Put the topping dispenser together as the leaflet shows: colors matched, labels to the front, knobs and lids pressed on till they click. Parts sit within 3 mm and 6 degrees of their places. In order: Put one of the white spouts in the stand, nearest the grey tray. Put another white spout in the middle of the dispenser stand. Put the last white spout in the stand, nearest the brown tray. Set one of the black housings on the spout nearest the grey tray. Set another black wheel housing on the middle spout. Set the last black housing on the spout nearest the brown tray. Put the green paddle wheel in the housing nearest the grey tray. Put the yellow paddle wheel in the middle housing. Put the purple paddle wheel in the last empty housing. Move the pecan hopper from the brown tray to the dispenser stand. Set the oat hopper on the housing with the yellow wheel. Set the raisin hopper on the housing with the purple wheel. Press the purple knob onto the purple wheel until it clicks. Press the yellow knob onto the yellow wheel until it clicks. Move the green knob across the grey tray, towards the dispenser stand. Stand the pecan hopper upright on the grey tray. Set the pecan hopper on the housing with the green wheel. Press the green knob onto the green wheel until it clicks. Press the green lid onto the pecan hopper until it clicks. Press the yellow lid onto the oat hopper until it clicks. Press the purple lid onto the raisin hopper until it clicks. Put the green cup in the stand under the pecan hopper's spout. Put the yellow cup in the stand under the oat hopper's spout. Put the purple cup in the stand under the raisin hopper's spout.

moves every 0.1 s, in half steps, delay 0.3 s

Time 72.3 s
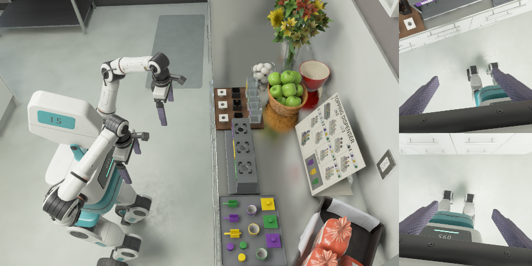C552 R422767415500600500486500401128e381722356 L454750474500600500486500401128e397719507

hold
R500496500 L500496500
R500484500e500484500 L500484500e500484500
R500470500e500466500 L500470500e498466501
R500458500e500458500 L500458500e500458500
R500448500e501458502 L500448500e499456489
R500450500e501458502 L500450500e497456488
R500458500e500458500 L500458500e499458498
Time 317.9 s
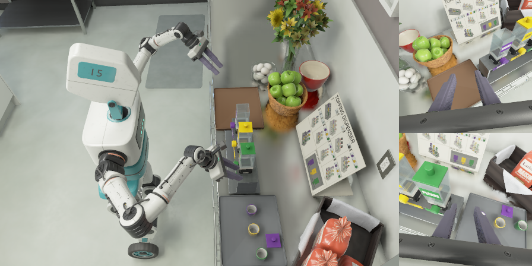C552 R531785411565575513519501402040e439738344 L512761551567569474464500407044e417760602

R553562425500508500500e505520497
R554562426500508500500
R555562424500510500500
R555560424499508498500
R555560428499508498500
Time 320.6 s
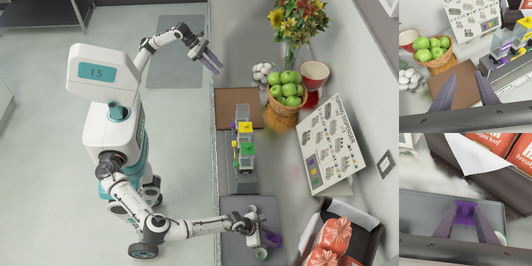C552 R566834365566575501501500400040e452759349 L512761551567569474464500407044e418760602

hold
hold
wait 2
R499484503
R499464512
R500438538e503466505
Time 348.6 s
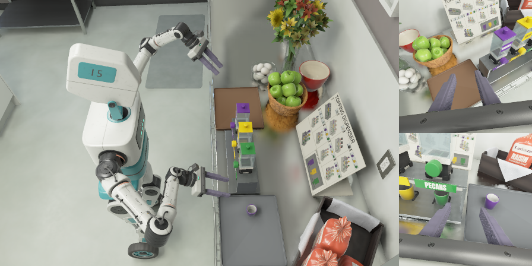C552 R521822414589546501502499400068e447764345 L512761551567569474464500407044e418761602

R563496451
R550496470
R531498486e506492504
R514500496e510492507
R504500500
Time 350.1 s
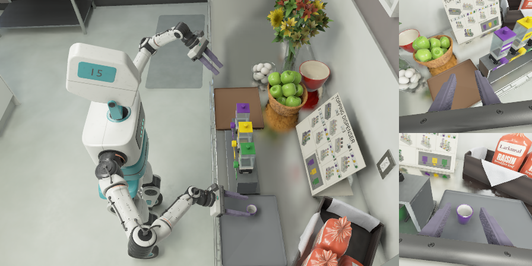C552 R542826397589545501501500400068e442764341 L512761551567569474464500407044e417760602

R511512499
R503504501
hold
hold
R500500500500500500475
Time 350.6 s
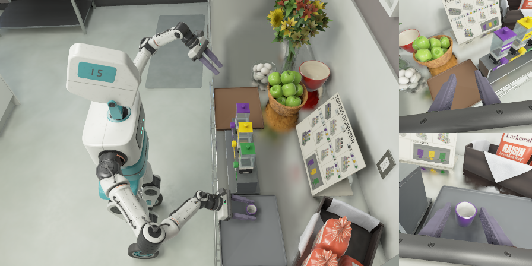C552 R547833397589545501502500400068e446767344 L512761551567569474464500407044e417760602

hold
hold
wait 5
R496488500
R487474501e493484494
R463472511e486482489
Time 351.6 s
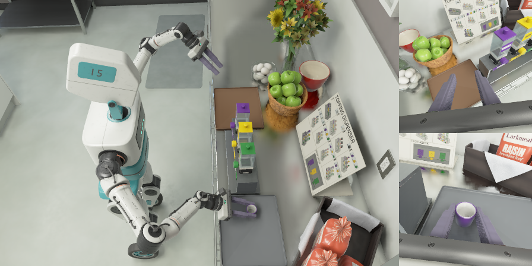C552 R547833397589545501501500400046e446767344 L512761551567569474464500407044e417760602

R437478521
R420484533
R414488547
R419492562e520508515
R428494578e548510537
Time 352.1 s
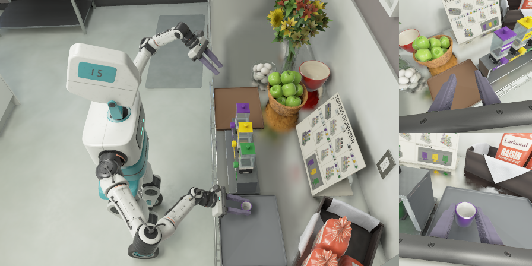C552 R537828401589546501501500400046e442765341 L512761551567569474464500407044e417760602

R446494593e573518561
R462496604e586520581
R477498608e587524601
R488498612500500500500e580524611
R494500611e566528613
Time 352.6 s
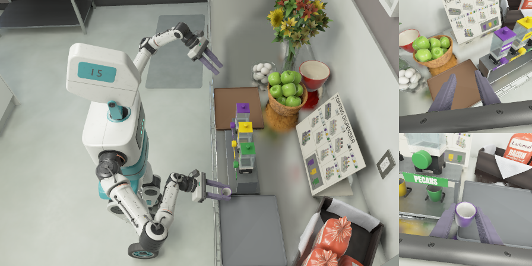C552 R518825421589545501501500400046e456769353 L512761551567569474464500407044e418760602

R499500611e551526611
R503500611e540522614
R506502612e530518612
R509502610e518522609
R509504610e510518606
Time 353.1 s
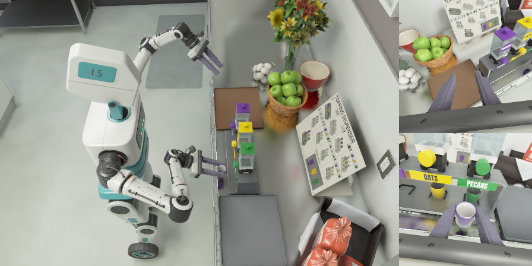C552 R516825451589545500501500400046e473776384 L512761551567569474464500407044e418760602

R511508609e502516603
R512512607e494516600
R512512598e489512589
R514512582e485512573
R514508553e490504544
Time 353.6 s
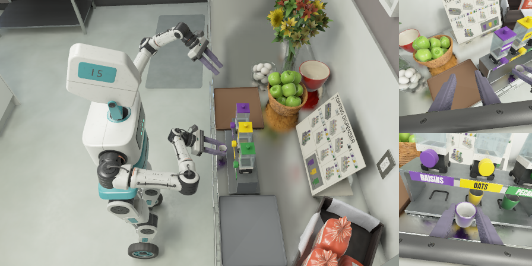C552 R518827482589546500500500400046e475781413 L512761551567569474464500407044e418761602

R512504525e495502522
R508502507
hold
hold
hold
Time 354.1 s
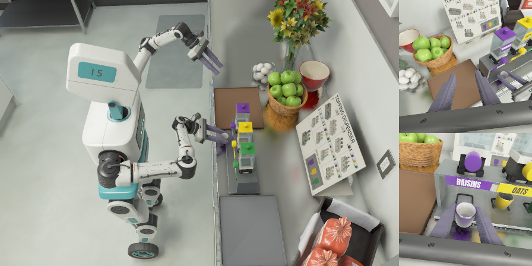C552 R521829498589546501501500400046e473782425 L512761551567569474464500407044e418760602

R507500501
R515500500
R527500501
R540498501
R553498500
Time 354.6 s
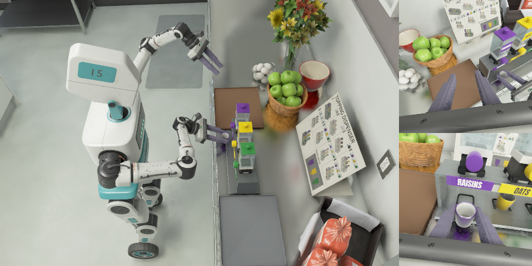C552 R522829498589545501501500400046e473782424 L512761551567569474464500407044e418760602

R559500499e503492501
R554502502e501494502
R543504502e500498504
R527508501e499502503
R513510500e499502503
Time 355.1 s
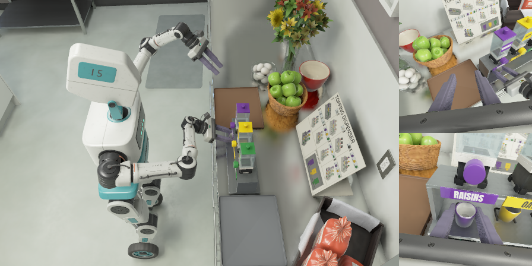C552 R535829498589545501501500400046e473781424 L512761551567569474464500407044e418760602

R504506500
hold
hold
R499500498500500500522
hold
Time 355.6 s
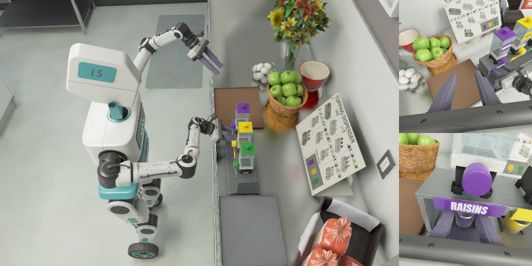C552 R541831498589545501501500400046e473781425 L512761551567569474464500407044e418761602

R500500500
hold
hold
hold
hold
hold
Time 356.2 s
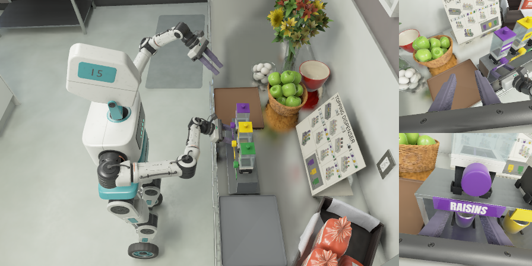C552 R541831498589545501501500400068e473781425 L512761551567569474464500407044e418761602

R484496499500500500522 L500500500500500500540
R464490499 L500500500500500500540
R443480500 L500500500500500500540
R425474500 L500500500500500500540
R420468500e502488504 L500500500500500500539
R424466498e502484508
R445474499
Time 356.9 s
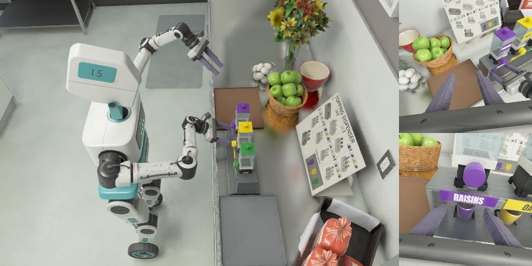C552 R529827498589545502502500400090e473781423 L512761551567569474464500407072e418761602

R467482500
R485492500
R496498500
hold
hold
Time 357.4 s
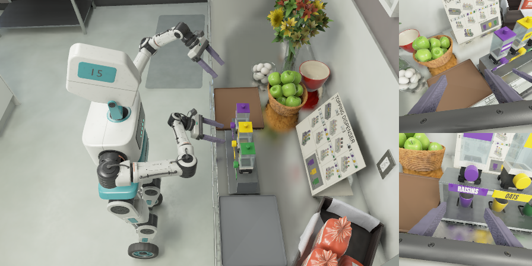C552 R516821497589545501501500400090e474779424 L512761551567569474464500407090e418760602

hold
hold
hold
hold
hold
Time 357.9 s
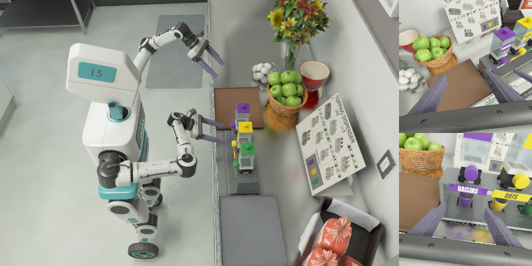C552 R516821497589545501501500400090e473779425 L512761551567569474464500407090e418760602

hold
hold
hold
hold
hold
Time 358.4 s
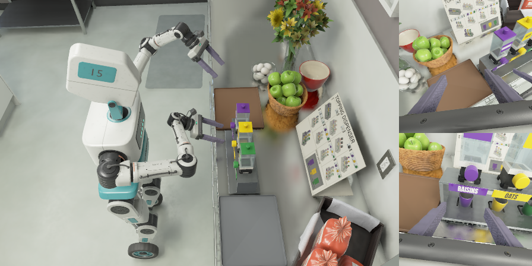C552 R516821497589545501501500400090e473779425 L512761551567569474464500407090e418760602

done
